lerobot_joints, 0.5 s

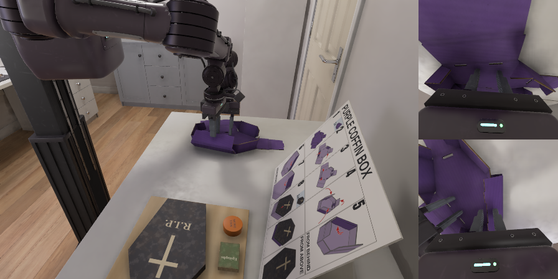R joints 84 12 -107 90 -72 -6 11, 424 1 878, 0 0 -100, -39 -92 0, 22. L joints 71 39 -103 84 -47 11 33, 467 95 818, -8 -47 -88, 98 -18 0, 38. Torso joints 791. Base. Camera 388 -748 1320, 2 84 -54, 100 -3 -2
{"right_j1.pos": 83.5, "right_j2.pos": 11.6, "right_j3.pos": -106.8, "right_j4.pos": 90.2, "right_j5.pos": -71.6, "right_j6.pos": -6.5, "right_j7.pos": 11.3, "right_grip.pos": 20, "left_j1.pos": 70.5, "left_j2.pos": 38.9, "left_j3.pos": -103.4, "left_j4.pos": 84.0, "left_j5.pos": -46.9, "left_j6.pos": 11.2, "left_j7.pos": 33.4, "left_grip.pos": 34, "t1.pos": 790.9, "forward.pos": 0.0, "left.pos": 0.0, "turn_left.pos": 0.0}

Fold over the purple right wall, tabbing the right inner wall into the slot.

{"right_j1.pos": 83.7, "right_j2.pos": 14.1, "right_j3.pos": -106.8, "right_j4.pos": 92.9, "right_j5.pos": -71.4, "right_j6.pos": -7.1, "right_j7.pos": 11.4, "right_grip.pos": 36, "left_j1.pos": 69.9, "left_j2.pos": 38.3, "left_j3.pos": -103.8, "left_j4.pos": 83.4, "left_j5.pos": -46.5, "left_j6.pos": 10.8, "left_j7.pos": 33.1, "left_grip.pos": 34, "t1.pos": 790.2, "forward.pos": 0.0, "left.pos": 0.1, "turn_left.pos": 0.0}
